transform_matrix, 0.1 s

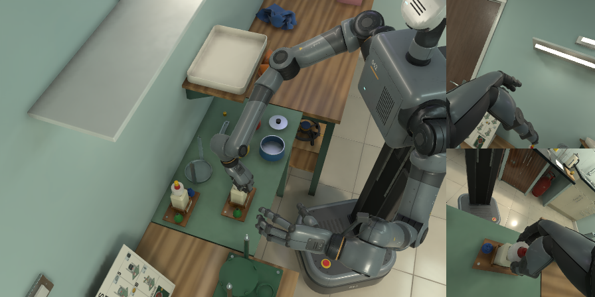R 555 -38 160, 14 -17 -98, -64 73 -22, 40, tips 16 19 123, 26 76 125, 6 76 124, -13 40 61. L 525 332 608, 32 -89 -31, -91 -20 -36, 96, tips 17 13 122, 29 -106 123, 6 -107 125, -18 -107 121. Base. Camera 734 793 1564, -9 -58 -81, -98 19 -3
right matrix: -0.751 -0.644 0.144 0.555 -0.660 0.732 -0.169 -0.038 0.003 -0.222 -0.975 0.160; gripper: 0.040; thumb: 0.016 0.019 0.123; index: 0.026 0.076 0.125; middle: 0.006 0.076 0.124; ring: -0.013 0.040 0.061
left matrix: -0.257 -0.912 0.321 0.525 -0.399 -0.202 -0.894 0.332 0.880 -0.358 -0.312 0.608; gripper: 0.096; thumb: 0.017 0.013 0.122; index: 0.029 -0.106 0.123; middle: 0.006 -0.107 0.125; ring: -0.018 -0.107 0.121
base: 0.000 0.000 0.000

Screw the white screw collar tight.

right matrix: -0.965 -0.258 0.056 0.554 -0.264 0.940 -0.215 -0.038 0.003 -0.222 -0.975 0.160; gripper: 0.025; thumb: 0.019 0.038 0.119; index: 0.025 0.064 0.123; middle: 0.006 0.066 0.121; ring: -0.013 0.040 0.059
left matrix: -0.257 -0.911 0.321 0.525 -0.400 -0.202 -0.894 0.332 0.880 -0.358 -0.312 0.608
